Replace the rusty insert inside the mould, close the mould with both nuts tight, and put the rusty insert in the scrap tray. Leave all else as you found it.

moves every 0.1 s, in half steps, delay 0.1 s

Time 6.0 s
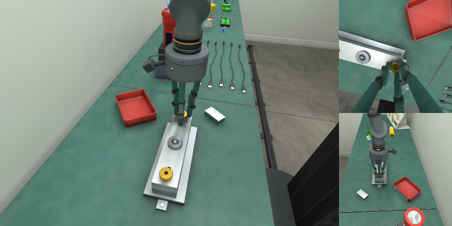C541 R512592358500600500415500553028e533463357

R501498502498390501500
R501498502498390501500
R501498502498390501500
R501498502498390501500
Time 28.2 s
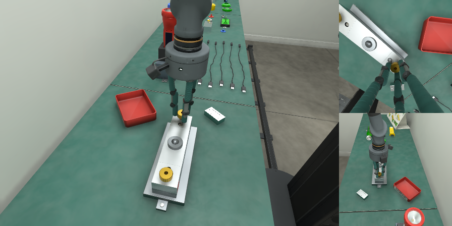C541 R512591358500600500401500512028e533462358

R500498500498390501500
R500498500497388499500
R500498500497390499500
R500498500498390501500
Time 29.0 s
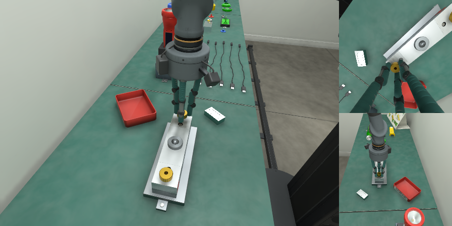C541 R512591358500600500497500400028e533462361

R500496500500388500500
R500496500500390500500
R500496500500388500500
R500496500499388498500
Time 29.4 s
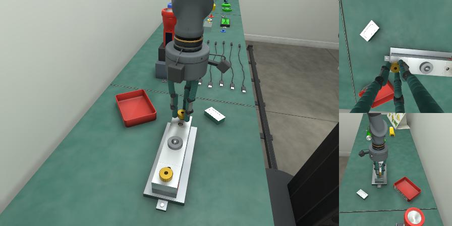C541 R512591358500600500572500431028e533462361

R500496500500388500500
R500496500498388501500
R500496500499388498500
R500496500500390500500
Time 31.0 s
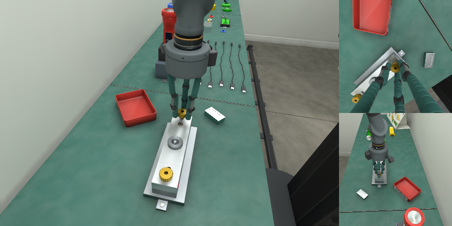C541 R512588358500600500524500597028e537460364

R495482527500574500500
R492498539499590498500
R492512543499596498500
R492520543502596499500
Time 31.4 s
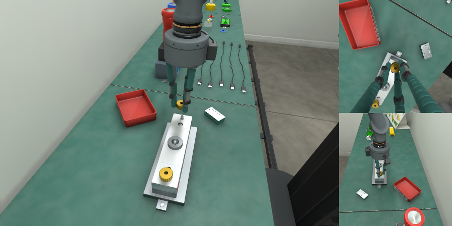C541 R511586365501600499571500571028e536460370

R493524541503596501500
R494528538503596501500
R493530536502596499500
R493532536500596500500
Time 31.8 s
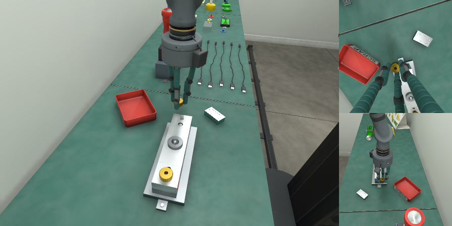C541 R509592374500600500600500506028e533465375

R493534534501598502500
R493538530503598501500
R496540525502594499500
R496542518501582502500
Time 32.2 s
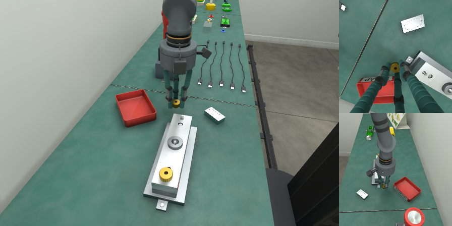C541 R508600380501600500578499438028e529472380

R498542513501566502500
R500534506500538500500
R501522502
R500508500501502502500
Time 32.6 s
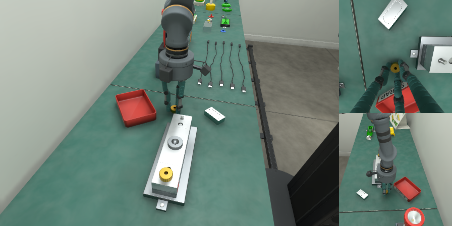C541 R507608383501600500548499412028e527479381

hold
R500504500
hold
R500504500500500500510
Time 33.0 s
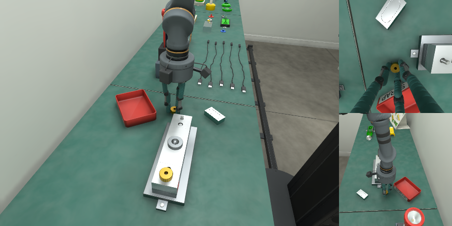C541 R508608383500600500548500412028e527479381

hold
hold
hold
hold
hold
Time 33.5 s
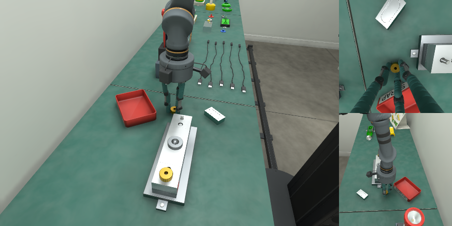C541 R508608383500600500547500412031e527479381

hold
hold
hold
hold
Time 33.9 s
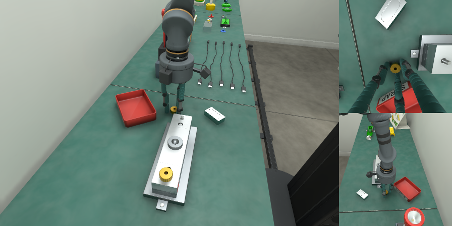C541 R508609383500600500548500412038e527479381

R500476500500500500506
R499452498500506500500
R498434488500540500500
R497428473499576498500
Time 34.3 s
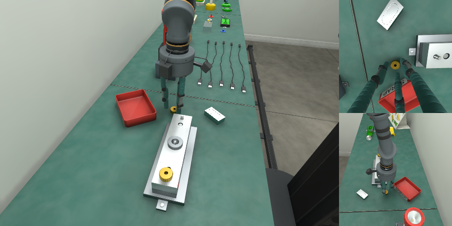C541 R507600382499600500536500407044e530471380

R496434453501596497500
R495446436501600497500
R493456424502602499500
R492466420500602500500
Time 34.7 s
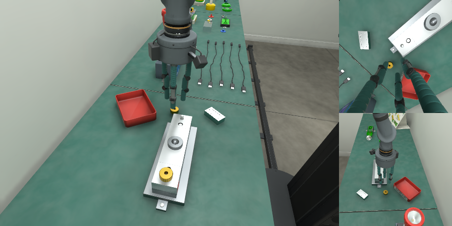C541 R506587369500600500465500406044e533461369

R490474417500602500500
R490480417500600500500
R491484412502602499500
R491488412502602499500
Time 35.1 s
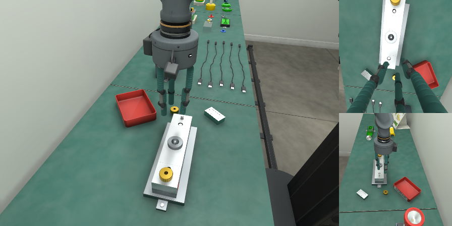C541 R504582351500600500410500456044e535458354

R491490412500600500500
R492494414500600500500
R492496414500602500500
R491500412501602502500
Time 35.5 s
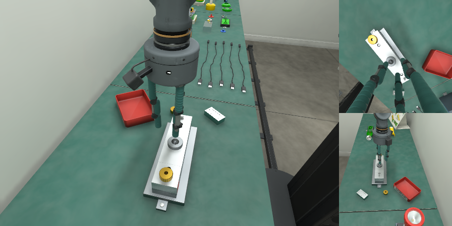C541 R503581332501600500405501530044e537460339

R491502412503600501500
R492504414500598500500
R492508427500584500500
R493512443501562502500
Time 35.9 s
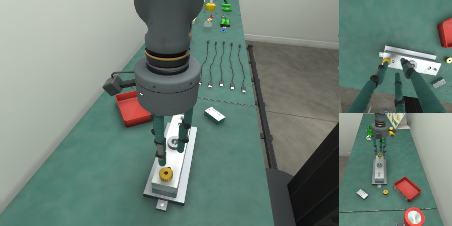C541 R501581314501600500446500584044e539465326

R495512468501534502500
R501508489
R500504500498502501500
R501502502
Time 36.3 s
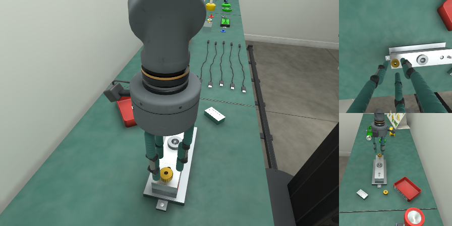C541 R500583310500600500460500592044e539467323

hold
hold
R502524499500498500497
R503544497500496500497
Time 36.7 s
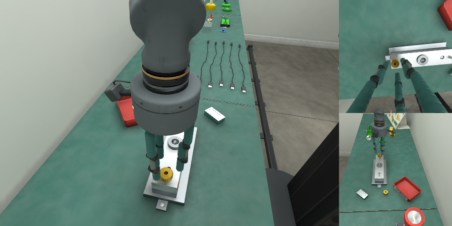C541 R501585310500600500460500592043e538468323

R503544497
R501532497
R502516499
R500504500
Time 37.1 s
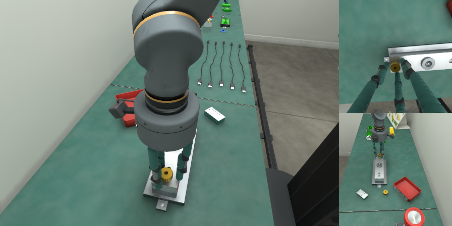C541 R501593310500600500459500591041e537473322

hold
R500500500500500500479
R500500500
hold
hold
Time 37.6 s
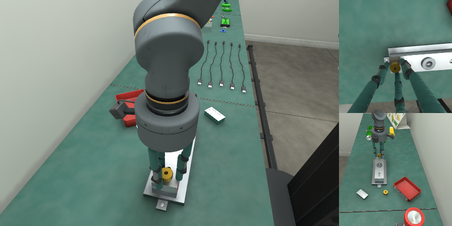C541 R501592310500600500459500591033e537473322

hold
hold
hold
hold
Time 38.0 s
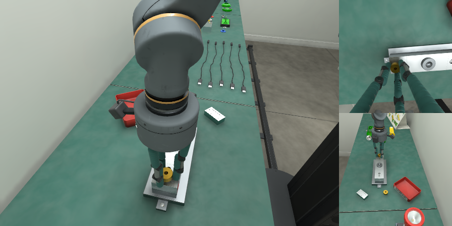C541 R501592310500600500459500591028e537473322

hold
hold
R502500499500456500500
R502500499500410500500
R502500499500390500500
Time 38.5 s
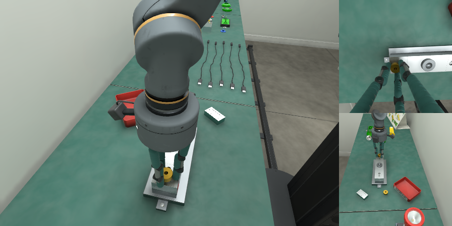C541 R501592310500600500440500580028e536473322

R502500499500390500500
R502500499499390498500
R502500499499390498500
R502500499499390498500
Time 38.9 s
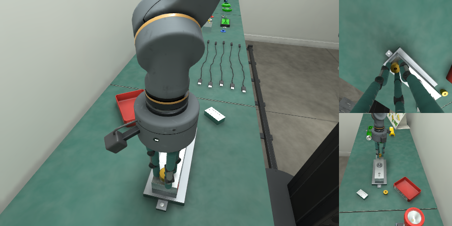C541 R501592310500600500400500510028e535473323

R502500499499392498500
R500500500499392498500
R500500500499390498500
R500500500497390499500
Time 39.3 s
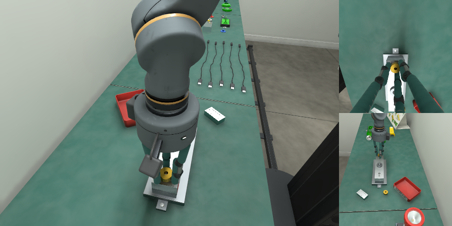C541 R501592310500600500425500434028e535473324

R500500500497392499500
R500500500499390498500
R500500500499390498500
R500500500499390498500
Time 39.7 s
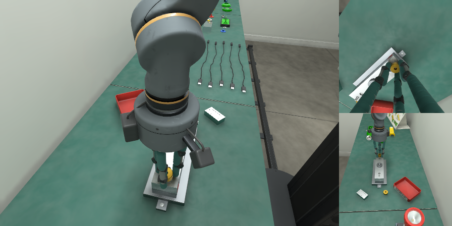C541 R501592310500600500497500400028e535473326

R500500500499392498500
R500500500499392498500
R500500500499392498500
R500500500499390498500
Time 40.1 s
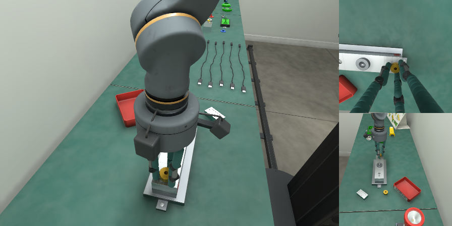C541 R501592310500600500571500429028e535474327

R500500500499390498500
R500500500499390498500
R500500500499390498500
R500500500499390498500
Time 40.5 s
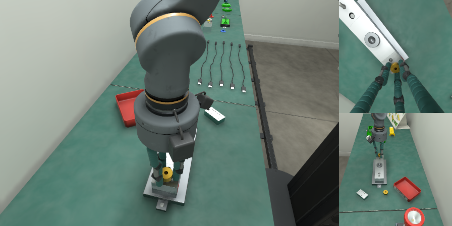C541 R501592309500600500600500504028e535475328

R500500500499392498500
R500500500499390498500
R500500500499392498500
R500500500498392501500
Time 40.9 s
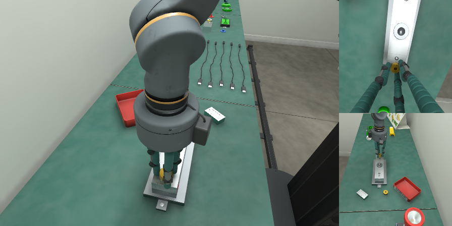C541 R501592309500600500566500575028e535475329

R500500500498406501510
R500500500500480500500
R500500500500562500500
R500500500500604500500
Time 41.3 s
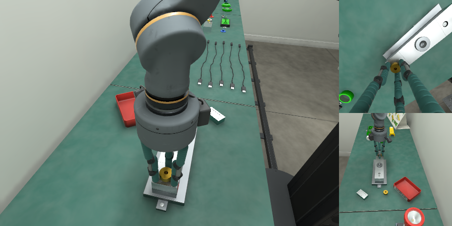C541 R501592310500600500534500594038e536475330

R500500500500610500500
R500500500500608500500
R500500500502610499500
R500500500502610499500
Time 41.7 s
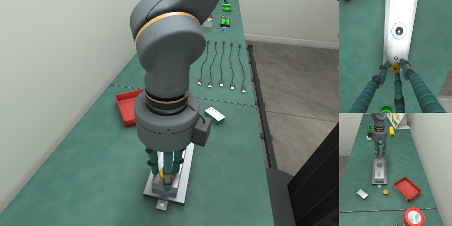C541 R501592310500600500592500539038e535475329

R500500500500610500500
R500500500501610502500
R500500500501608502500
R500500500500610500500
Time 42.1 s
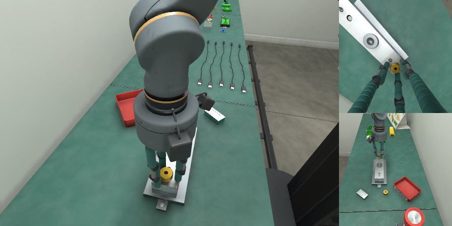C541 R501592310500600500591500459038e535474328

R500500500500610500500
R500500500502610499500
R500500500502610499500
R500500500500610500500
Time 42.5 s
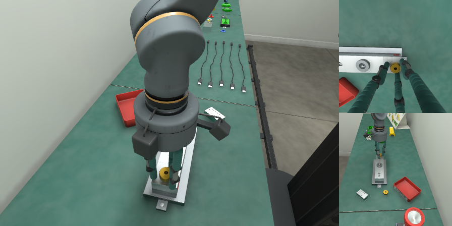C541 R501592309500600500531500405038e535474327

R500500500500608500500
R500500500500610500500
R500500500503610501500
R500500500503610501500
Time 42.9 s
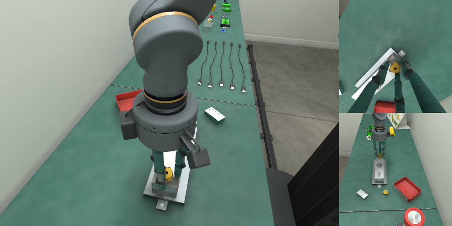C541 R501592310501600500452500412038e535473326

R499500498501610502500
R500500500500610500500
R500500500500610500500
R500500500502610499500
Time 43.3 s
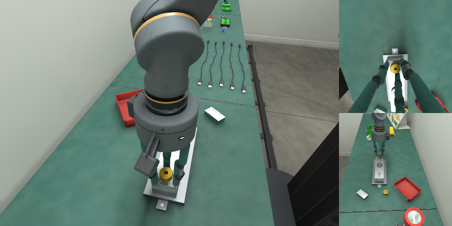C541 R501592310500600500403500475038e535473324

R502500499502602499482
R500500500503570501500
R500500500501526502500
R500500500500466500500
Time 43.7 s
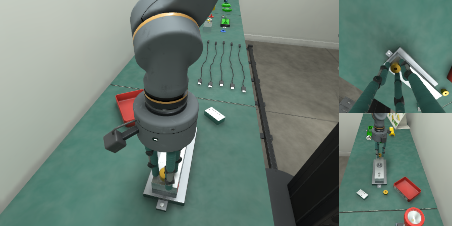C541 R501592310500600500407500536029e535473323

R500500500500416500500
R500500500500392500500
R500498500500388500500
R500498500499390498500
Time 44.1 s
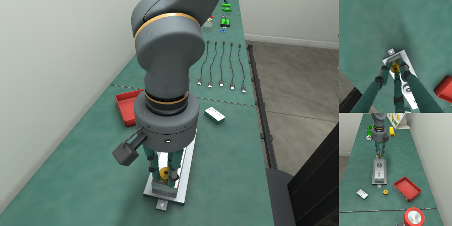C541 R501592310500600500403500476028e535473324

R500498500499388498500
R500498500497388499500
R500498500497388499500
R500498500499388498500
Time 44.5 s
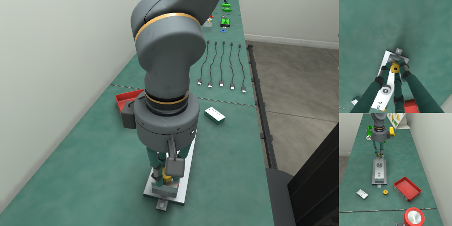C541 R501592310500600500452500412028e535473326

R500500500500390500500
R500500500499390498500
R500500500499390498500
R500500500497388499500
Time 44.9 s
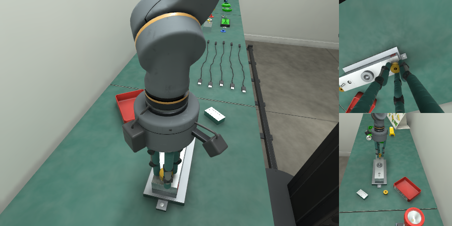C541 R501592310500600500533500405028e535474327

R500500500497388499500
R500500500499388498500
R500500500500388500500
R500500500500390500500
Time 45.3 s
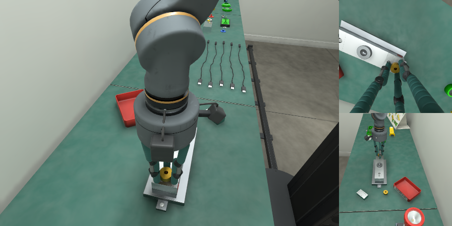C541 R501592310500600500592500461028e535474328

R500500500499390498500
R500500500499388498500
R500500500499388498500
R500500500499388498500
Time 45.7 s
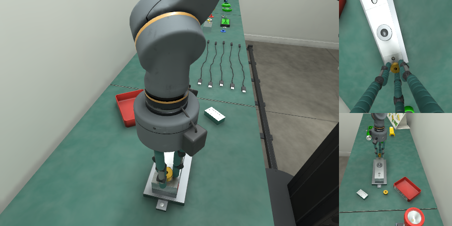C541 R501592309500600500591500542028e535475329

R500500500500390500500
R500500500500390500500
R500500500498398501500
R500500500499434498500
